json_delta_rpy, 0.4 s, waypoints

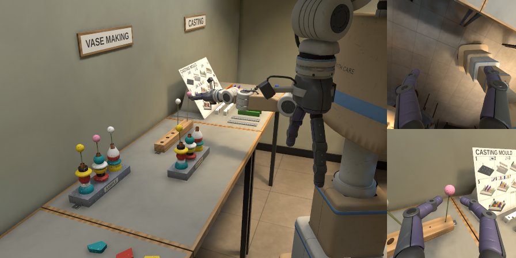R 482 -684 175, 66 -72 -21, -74 -68 0, 34, tips 0 -26 146, 0 25 147. L 323 367 371, 0 0 -100, 0 -100 0, 126, tips 0 75 146, 0 -74 147. Base. Camera 533 889 640, -3 -93 -38, -100 3 -1

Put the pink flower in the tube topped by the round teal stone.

{"right": {"position": {"x": 22.1, "y": -16.9, "z": 4.8}, "thumb": {"thumb_x": 0.0, "thumb_y": 0.5, "thumb_z": -0.1}, "index": {"index_x": 0.0, "index_y": 0.8, "index_z": -0.1}}, "left": {"position": {"x": 0.3, "y": -0.1, "z": -0.1}, "rotation": {"roll": -0.1, "pitch": 0.1, "yaw": 0.0}}, "base": {"forward": -0.1, "left": 0.0, "turn_left": 0.0}}
